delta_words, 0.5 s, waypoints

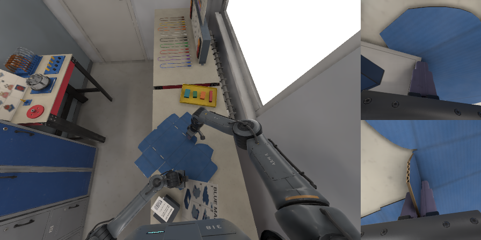R 74 907 236, -19 95 -25, -69 -31 -66, 7. L 37 891 -48, 39 92 -2, -2 3 100, 0. Base. Head -4 67. Camera 925, 0 92 39, 100 0 0

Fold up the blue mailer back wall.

R right 3 down 1 away 13 tipaway 3 close 7 L left 4 down 4 near 27 tipnear 2 cw 1 tipleft 1 open 1
